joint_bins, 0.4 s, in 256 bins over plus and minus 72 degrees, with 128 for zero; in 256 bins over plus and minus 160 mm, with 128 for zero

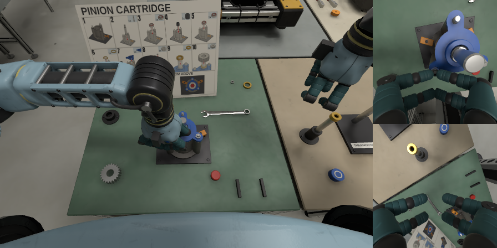R joints 93 78 -76 126 101 -103 -100, 371 -296 216, 1 1 -100, -86 51 0, 22, tips 19 -19 109, 19 19 109, -19 19 109, -19 -19 109. L joints 80 30 -85 128 -97 95 -4, 311 45 109, 0 0 -100, -18 -98 0, 3, tips 19 10 109, 19 -10 108, -19 -6 108, -19 5 108. Torso joints 661. Base. Camera 119 -3 544, 49 -1 -87, -3 -100 0

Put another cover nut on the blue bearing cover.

128 128 128 128 128 128 128 48 128 128 128 128 128 128 128 128 128 128 128 128 129 132 127 129 129 126 79 0 128 128 128 128 128 128 128 128 128 128 128 128 128 128 128 128
